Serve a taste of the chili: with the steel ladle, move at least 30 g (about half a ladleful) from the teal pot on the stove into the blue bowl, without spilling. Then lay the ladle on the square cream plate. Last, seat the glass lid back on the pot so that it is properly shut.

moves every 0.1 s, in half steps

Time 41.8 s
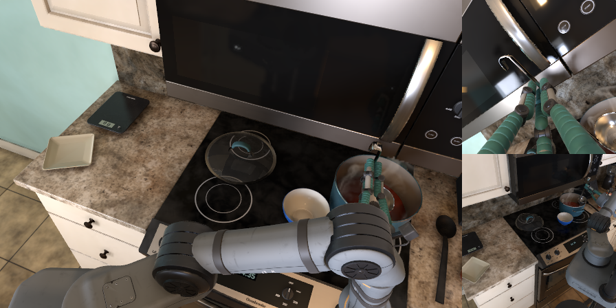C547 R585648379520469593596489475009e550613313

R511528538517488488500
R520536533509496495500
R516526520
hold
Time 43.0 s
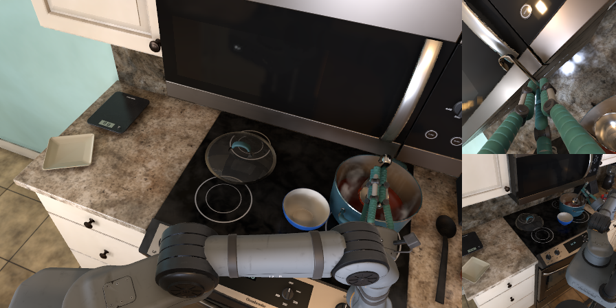C547 R596663385521459589598501478009e558638321

R542540504509502526500
R543534502507502527500
R542530500507502527500
R544526497509504526500
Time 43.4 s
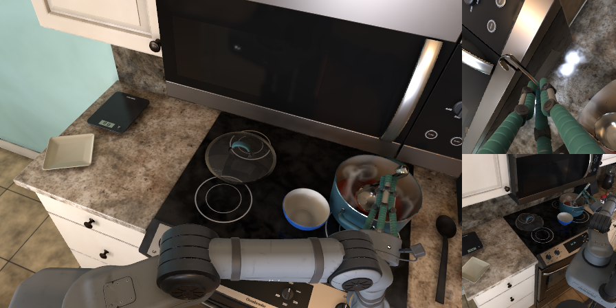C547 R606672385530458586595524479009e559648322

R542524498509504526500
R539522497509502526500
R534522499508502523500
R521518499505502513500
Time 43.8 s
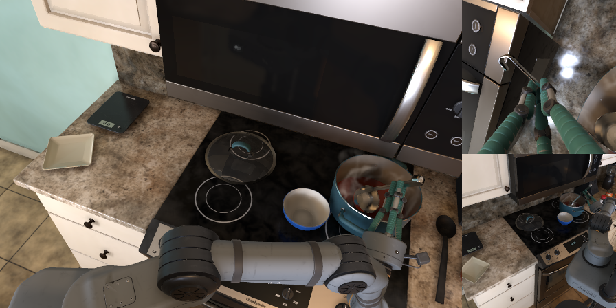C547 R614677385539458582589542480009e559654324

R506512498
R499508498
R500510500
R500510500
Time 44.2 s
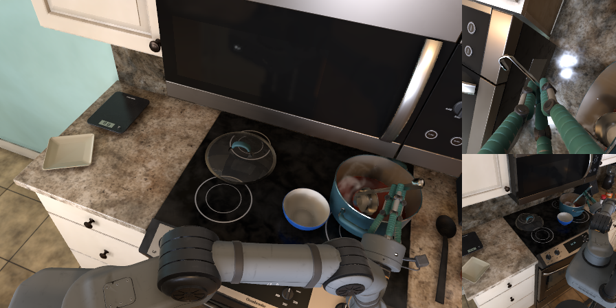C547 R614679385539459582588542479009e559657324

R500508500
R500508500
R498508501
R498510501
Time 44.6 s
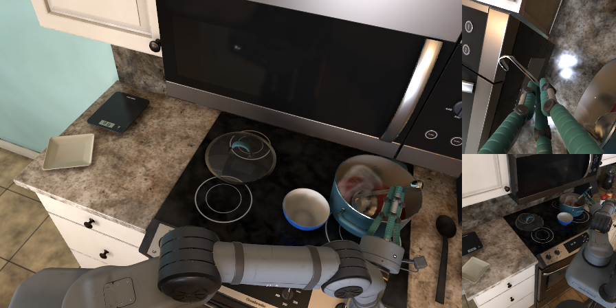C547 R614681385539459582588542479009e558659323

R500510500
R500510500
R500510500
R500510500
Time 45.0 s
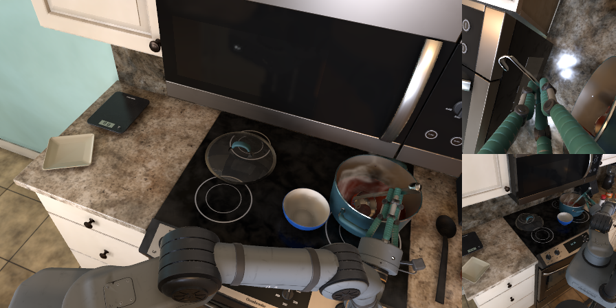C547 R614683385539458582588542480009e558662323

R500508500
R500504500
hold
hold
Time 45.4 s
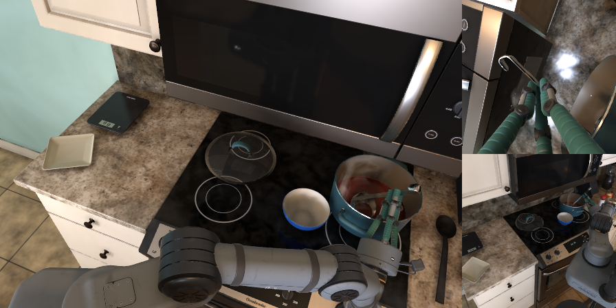C547 R614684385539459582588542479009e558663323

R500502500
R498504501499500498500
R485500512492496490500
R472494523484494480500
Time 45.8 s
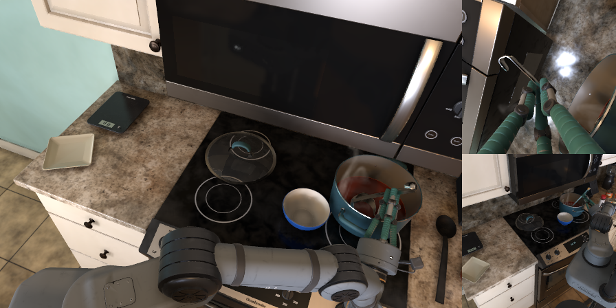C547 R613685386537460584590539479009e558663323

R467492527482494474500
R465494527482494474500
R463500528482492474500
R465502527482492474500
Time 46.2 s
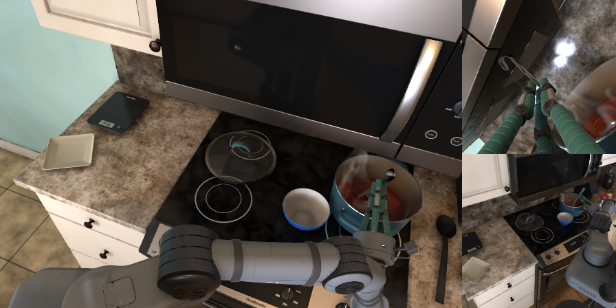C547 R606684392526467591596518479009e558657324

R464506525482492474500
R464510525481492475500
R464510523481492475500
R464510523482492474500
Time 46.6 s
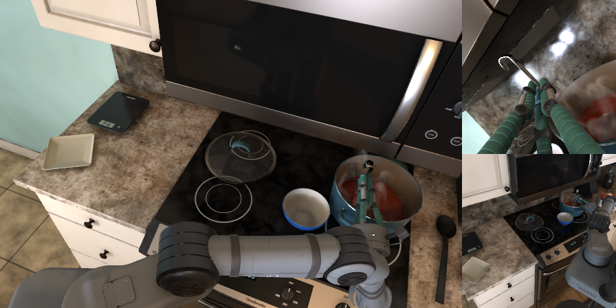C547 R598686398516477596599496483009e558651326

R464514523482492474500
R467514520483494476500
R481508511489496487500
hold
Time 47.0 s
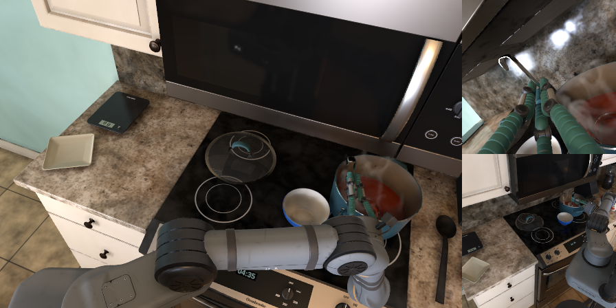C547 R591688402509488599597479489009e557646328

R500500500
hold
hold
R492486488505492496500
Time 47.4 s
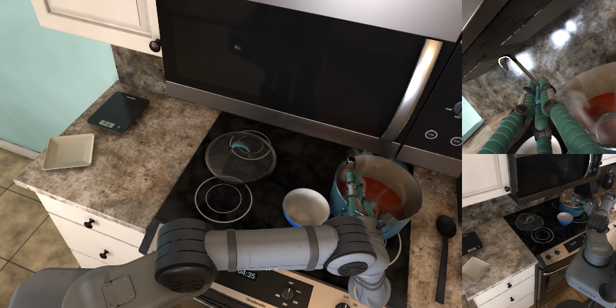C547 R591688402508487599597479490009e557646328

R484470472511484490500
R482460460514482485500
R479454459514482486500
R480448467511484488500
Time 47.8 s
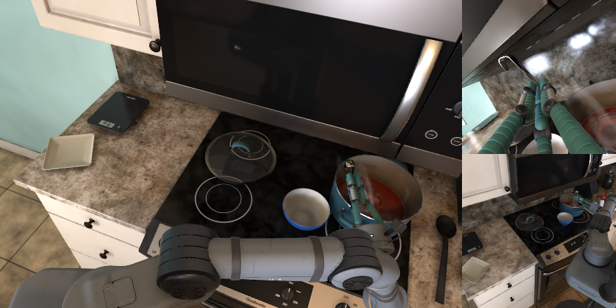C547 R587680395494478597596472500009e559647323

R483442476509488490500
R487438481506492494500
R486438484505496496500
R476434487506498500500
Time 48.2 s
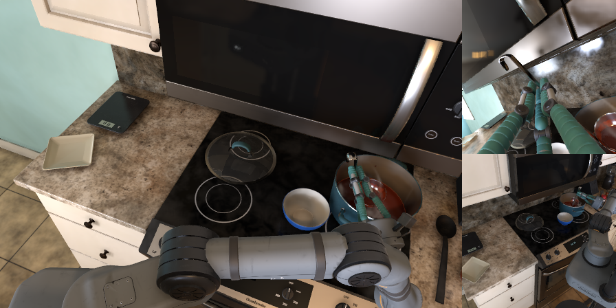C547 R583666390487475596594467504009e559638320

R462434494508502504500
R440450504507510514500
R418470514507518527500e461442520
R402486518509522533500e454464525
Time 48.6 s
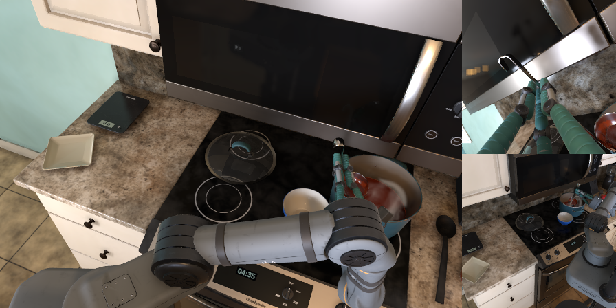C547 R569656391503470595598482491009e552623322

R400496518509520533500e467486520
R436502512510512539500
R485506499508504546500
R529514492507498549500
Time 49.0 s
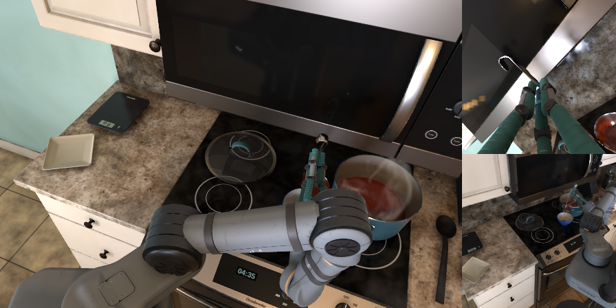C547 R558656393521468593598510481009e548621325

R556518491507494549500
R563522493508494546500
R563528493506496547500
R561536493506496547500
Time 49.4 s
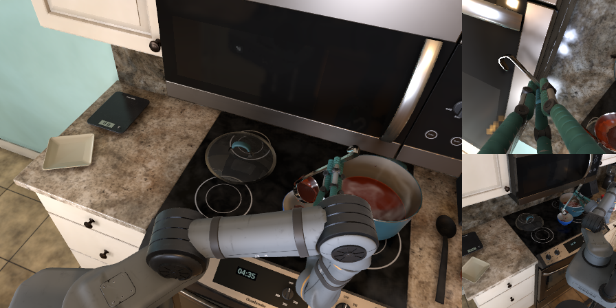C547 R573663391527472592586549489009e550624324

R557540493505496545500
R557540495505496545500
R558540496505496545500
R558544496503496545500
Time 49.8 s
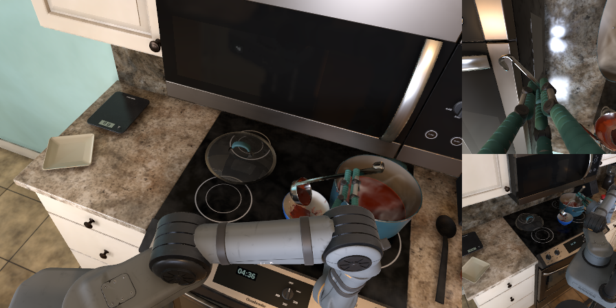C547 R584670390530476592569573496009e553629323

R556546497503496545500
R554548498505496543500
R551552499505496543500
R547556500505498545500
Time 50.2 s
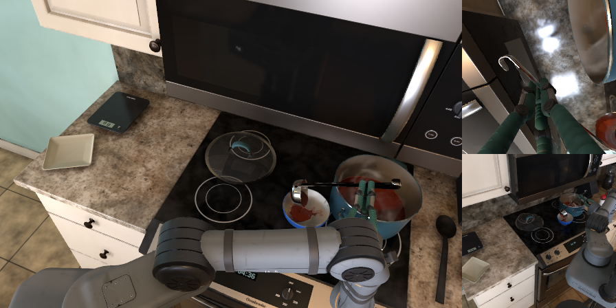C547 R597683389533483593537593503009e557637322

R540558501505498543500
R530556502503496539500
R524548502501498534500
R513528502500500519500
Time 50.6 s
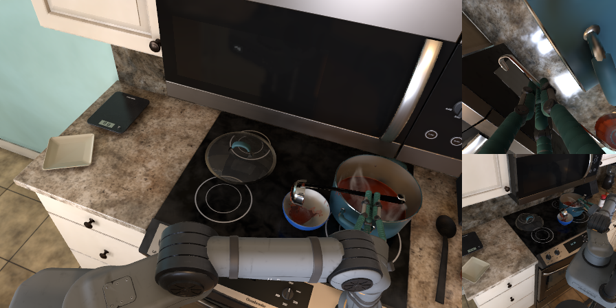C547 R603693390533488594513599507009e558646321

R504508501500500506500
hold
hold
R500500500501500502500
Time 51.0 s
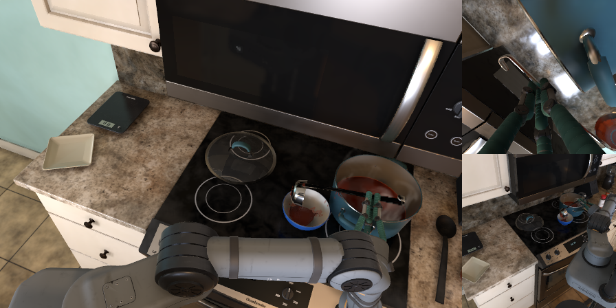C547 R604694390534489594511599507009e559647321

hold
R500500500501500502500
hold
hold
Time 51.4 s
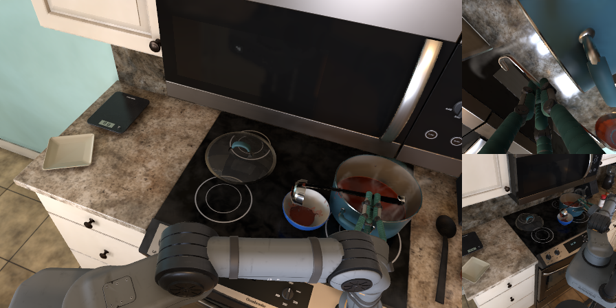C547 R604694390534490594511599507009e559647321

hold
hold
hold
hold
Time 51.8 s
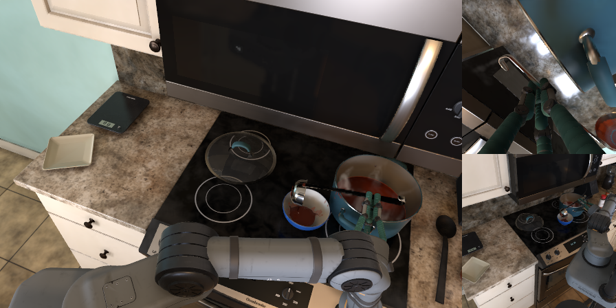C547 R604694390534490594511599507009e559647321

hold
hold
hold
hold
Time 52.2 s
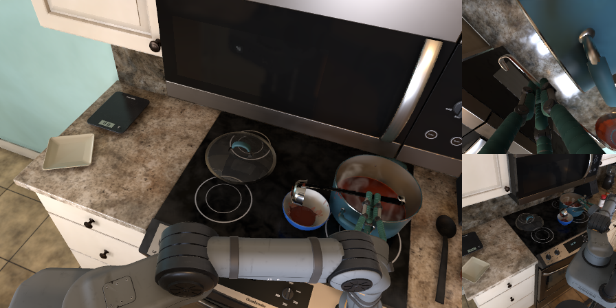C547 R604694390534490594511599507009e559647321

hold
hold
hold
hold
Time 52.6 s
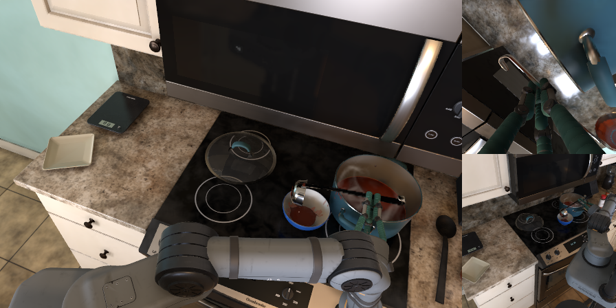C547 R604694390534490594511599507009e559647321

hold
hold
R492480496501502496500
R487460492502506487500
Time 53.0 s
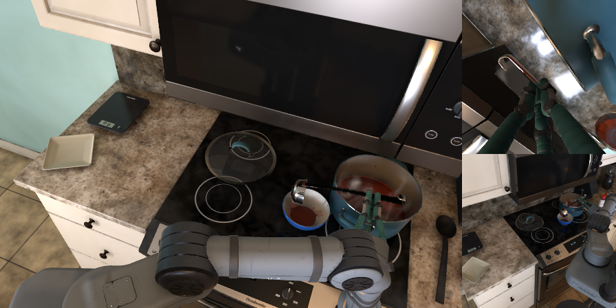C547 R603692389535489593514599507009e558645321

R477440489501508478500
R472428487501508472500
R467424486502508470500
R466424487501508468500
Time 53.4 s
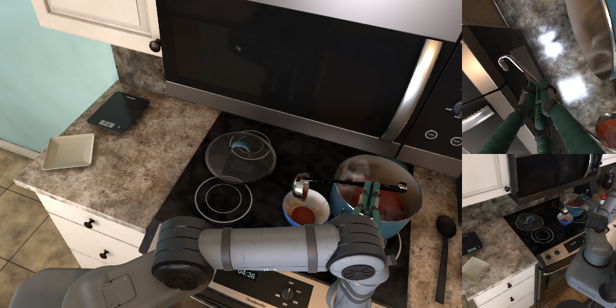C547 R597676386539482590535594503009e556633321

R463426485501510468500
R462428488503510467500
R472432487504512464500
R492440484504514464500
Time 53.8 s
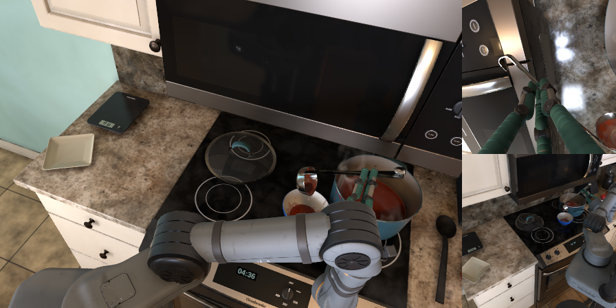C547 R590661383542472586558581498009e551624321

R527458480505516466500
R556474478508520468500
R567486479508522469500
R566492483506522470500
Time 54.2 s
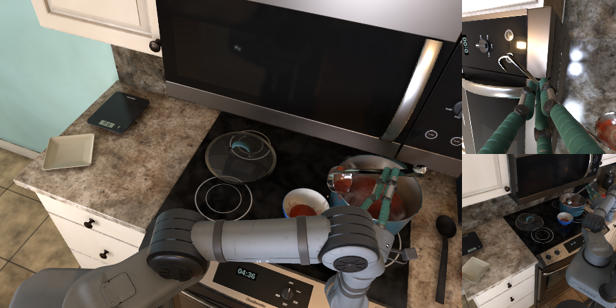C547 R602656378545458579576564490009e552629322

R561500487505520473500
R555512493504518475500
R542536506495510480500
R528558520490502489500
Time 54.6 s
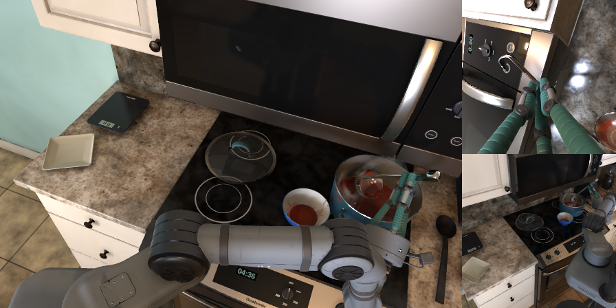C547 R611659378544450575585550483009e555642325

R516570526485498495500
R510570528484496497500
R507562525486496496500
R505552520489498498500
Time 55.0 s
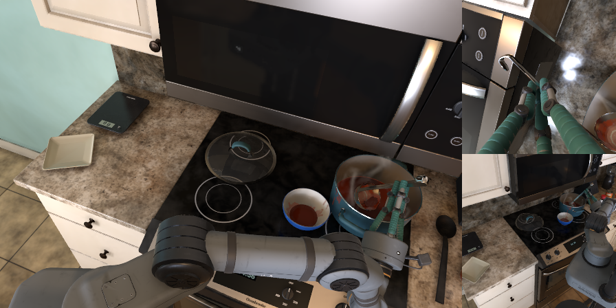C547 R614675384539456581588543480009e556655325

R504536511
R501522504
R498516501
R500514500
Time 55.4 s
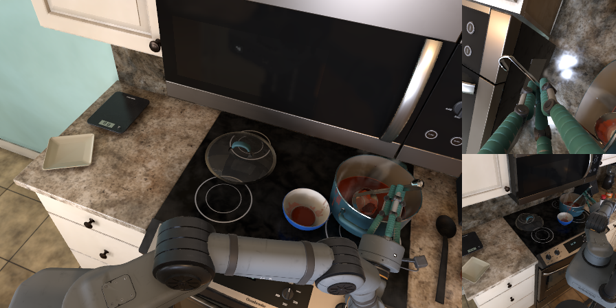C547 R614680385539458582588543480009e556659325

R500512500
R500512500500500500500
R500514500
R500512500
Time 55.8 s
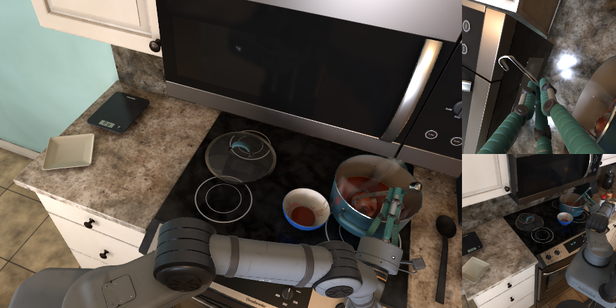C547 R614683385539458582588543480009e556662325

R500510500500500500500
R497508503497500499500
R485502512492496490500
R474496522486494479500
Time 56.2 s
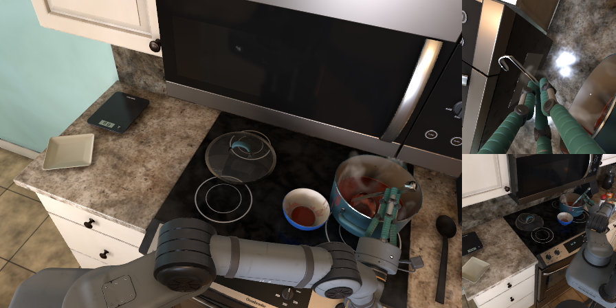C547 R612684387536460585591537479009e556663325

R467496527482494474500
R463496528481492475500e509470501
R464498525482492474500
R466502525482492474500
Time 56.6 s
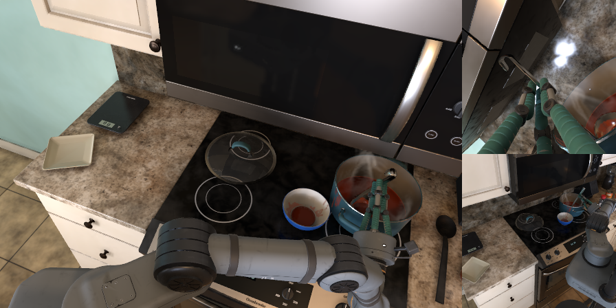C547 R605684393524468591597516480009e557657325

R464506525482492474500
R463508528481492475500
R464510525481494475500
R464512523482492474500
